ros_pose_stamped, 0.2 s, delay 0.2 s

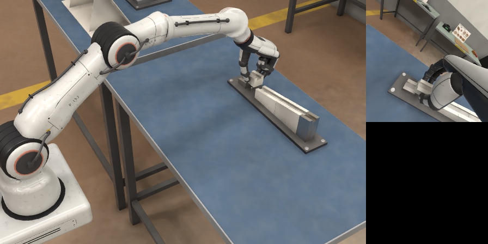R 899 116 77, 0 0 -100, 100 0 0, 34, tips 21 39 176, 34 94 178, 9 94 178, -14 61 80, -31 59 72. Base. Camera -10 -939 1050, 38 65 -66, 86 -51 0
pose: {position: {x: 0.8985, y: 0.1162, z: 0.0765}, orientation: {x: -0.708, y: -0.706, z: 0.000, w: 0.003}}
gripper: {position: 0.0341}
thumb: {thumb_x: 0.0214, thumb_y: 0.0389, thumb_z: 0.1761}
index: {index_x: 0.0339, index_y: 0.0942, index_z: 0.1777}
middle: {middle_x: 0.0086, middle_y: 0.0944, middle_z: 0.1775}
ring: {ring_x: -0.0142, ring_y: 0.0612, ring_z: 0.0797}
little: {little_x: -0.0312, little_y: 0.0592, little_z: 0.0721}
base: {forward: 0.0000, left: 0.0000, turn_left: 0.000}

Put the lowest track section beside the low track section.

pose: {position: {x: 0.8988, y: 0.1140, z: 0.0765}, orientation: {x: -0.708, y: -0.706, z: 0.000, w: 0.002}}
gripper: {position: 0.0193}
thumb: {thumb_x: 0.0235, thumb_y: 0.0632, thumb_z: 0.1690}
index: {index_x: 0.0323, index_y: 0.0815, index_z: 0.1740}
middle: {middle_x: 0.0081, middle_y: 0.0825, middle_z: 0.1726}
ring: {ring_x: -0.0144, ring_y: 0.0616, ring_z: 0.0794}
little: {little_x: -0.0305, little_y: 0.0588, little_z: 0.0725}
